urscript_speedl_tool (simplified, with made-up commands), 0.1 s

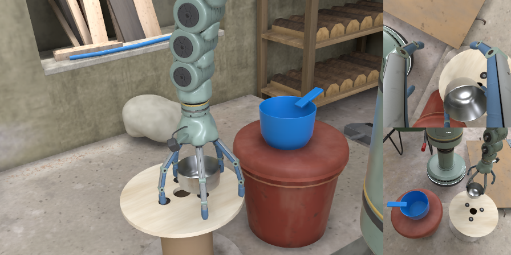R -18 547 776, 0 100 0, -6 0 100, 175, tips 0 -93 191, 88 -29 191, 56 76 191, -56 77 191, -87 -28 191. Camera 969, -3 45 89, 100 7 0

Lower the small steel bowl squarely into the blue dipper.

speedl(in_tool([-0.089, 0.103, -0.062, 0.01, 0.00, 0.20]), a=5)
rq_move(30)
set_thumb([0.000, 0.000, 0.000])
set_index([0.000, 0.000, 0.000])
set_middle([0.000, 0.000, 0.000])
set_ring([0.000, 0.000, 0.000])
set_little([0.000, 0.000, 0.000])
